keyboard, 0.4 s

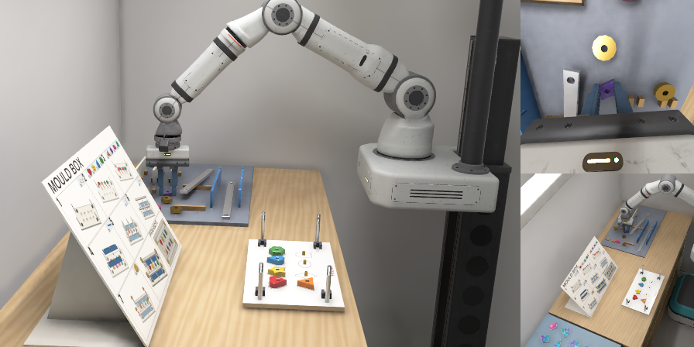R -227 513 1657, 0 100 0, -99 0 -12, 21. Base. Camera 537, 1 27 96, 100 -4 0

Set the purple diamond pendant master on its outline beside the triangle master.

> d5 r42 s6 q1 x21
